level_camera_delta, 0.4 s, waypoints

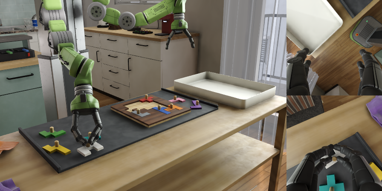R -188 429 828, 11 82 -56, -98 -1 -20, 0, tips 18 -7 146, 18 5 146, -18 13 146, -18 -12 146. L 204 268 1655, 3 99 -11, -100 4 6, 126, tips 18 74 147, 18 -74 147, -18 -74 147, -18 74 147. Base. Camera 484, -1 32 95, 100 2 0

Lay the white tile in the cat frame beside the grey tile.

R510450520500499500500t500503499i500496498m500495498r500505498 L500500500 B500500500
